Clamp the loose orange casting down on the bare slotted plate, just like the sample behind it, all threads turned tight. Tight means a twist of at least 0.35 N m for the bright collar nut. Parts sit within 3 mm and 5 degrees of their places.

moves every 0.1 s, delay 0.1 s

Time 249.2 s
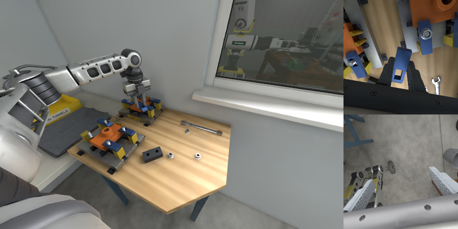C538 R616562236500600500587500450110e612534169 L454576368500600501576499565025e404529316

L452501470499488500500
L453502470499488500500
L453503471500489500500
L453503471500489500500
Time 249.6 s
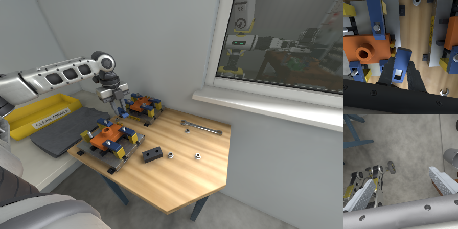C538 R616562236500600500587500450110e612534169 L433577355500600500563499578025e387530300

L453503471499488500500
L453503471499488500500
L455503472500489501500
L462503476500491501500
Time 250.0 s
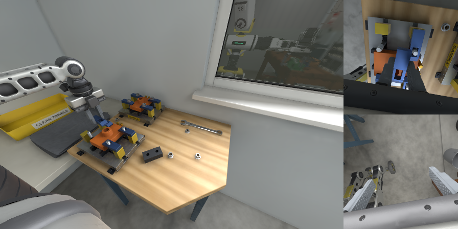C538 R616562236500600500587500450110e612534169 L413579343500600500549500587025e377529280

L471502482500493500500e491502472
L484501491499496500500
L495500497
hold
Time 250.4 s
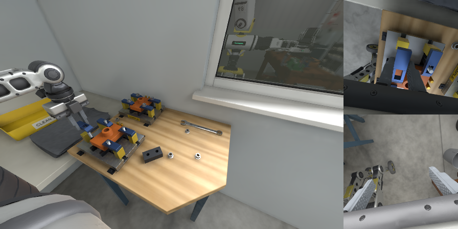C538 R616562236500600500586500450110e612534169 L405579338500600500543500590025e375529272

hold
L500504500
L500509500501500500500
L501514500
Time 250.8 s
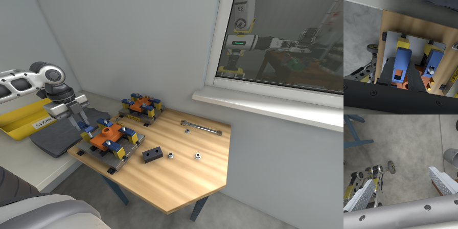C538 R616562236500600500587500450110e612534169 L405581338500600500543500590025e375529272

L500516500
L500518500
L500517500
L500512499
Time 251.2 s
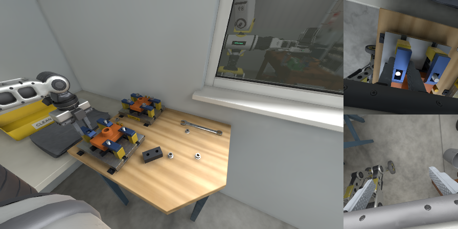C538 R616562236500600500587500450110e612534169 L405589338500600500543500590025e375529272

L500507500
hold
hold
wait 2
L500501500500500500512
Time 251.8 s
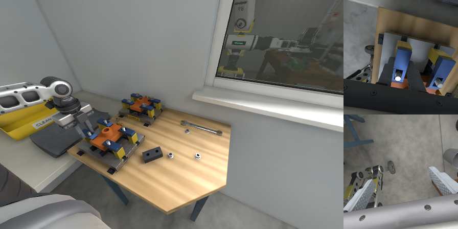C538 R616562236500600500587500450110e612534169 L405591338500600500543500590025e375529272

hold
hold
hold
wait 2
L504485499
